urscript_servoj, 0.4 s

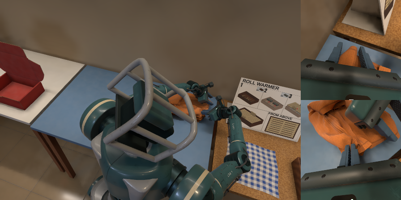R joints 65 14 -63 49 -78 63 -65, 617 3 886, 8 74 -66, 99 -11 0, 4. L joints 74 3 -80 27 -84 34 -48, 744 24 881, 57 -49 -66, -77 -59 -24, 44. Torso joints 387. Base. Camera -206 -237 1808, 53 43 -73, 66 -75 4
servoj([1.1409, 0.2379, -1.1041, 0.8485, -1.3670, 1.0954, -1.1375]) # right
rq_move(247) # right
servoj([1.2836, 0.0575, -1.3902, 0.4790, -1.4651, 0.5983, -0.8343]) # left
rq_move(153) # left
set_torso([0.387])
set_base([0.000, 0.000, 0.0000])

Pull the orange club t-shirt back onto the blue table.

servoj([1.1392, 0.2349, -1.1045, 0.8430, -1.3673, 1.0940, -1.1413]) # right
rq_move(250) # right
servoj([1.2805, -0.1305, -1.2820, 0.1164, -1.3300, 0.6120, -1.1378]) # left
set_torso([0.389])
